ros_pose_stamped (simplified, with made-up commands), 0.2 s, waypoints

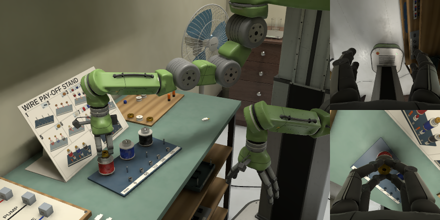R 617 -404 94, 0 0 -100, -54 -84 0, 0, tips 19 -9 145, 18 7 146, -18 4 146, -18 -3 144. L 388 34 31, 0 0 -100, 0 -100 0, 126, tips 18 74 147, 18 -74 147, -18 -74 147, -18 74 147. Base. Camera 1205 430 748, -65 -61 -45, -67 74 -3
right_pose: {position: {x: 0.6170, y: -0.4040, z: 0.0941}, orientation: {x: 0.960, y: -0.280, z: 0.000, w: 0.001}}
right_gripper: {position: 0.0000}
right_thumb: {thumb_x: 0.0190, thumb_y: -0.0094, thumb_z: 0.1447}
right_index: {index_x: 0.0184, index_y: 0.0066, index_z: 0.1458}
right_middle: {middle_x: -0.0184, middle_y: 0.0042, middle_z: 0.1456}
right_ring: {ring_x: -0.0184, ring_y: -0.0026, ring_z: 0.1440}
left_pose: {position: {x: 0.3879, y: 0.0341, z: 0.0308}, orientation: {x: -1.000, y: 0.000, z: 0.001, w: 0.001}}
left_gripper: {position: 0.1261}
left_thumb: {thumb_x: 0.0184, thumb_y: 0.0740, thumb_z: 0.1466}
left_index: {index_x: 0.0184, index_y: -0.0741, index_z: 0.1465}
left_middle: {middle_x: -0.0184, middle_y: -0.0741, middle_z: 0.1465}
left_ring: {ring_x: -0.0184, ring_y: 0.0741, ring_z: 0.1465}
base: {forward: 0.0000, left: 0.0000, turn_left: 0.000}

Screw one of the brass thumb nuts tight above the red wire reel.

right_pose: {position: {x: 0.6171, y: -0.4010, z: 0.0949}, orientation: {x: 0.962, y: -0.271, z: -0.001, w: 0.000}}
right_thumb: {thumb_x: 0.0180, thumb_y: -0.0114, thumb_z: 0.1457}
right_index: {index_x: 0.0184, index_y: 0.0077, index_z: 0.1448}
right_middle: {middle_x: -0.0184, middle_y: 0.0072, middle_z: 0.1446}
right_ring: {ring_x: -0.0184, ring_y: -0.0076, ring_z: 0.1450}
left_pose: {position: {x: 0.3877, y: 0.0345, z: 0.0309}, orientation: {x: -1.000, y: 0.000, z: 0.001, w: 0.001}}
base: {forward: 0.0002, left: -0.0001, turn_left: 0.000}
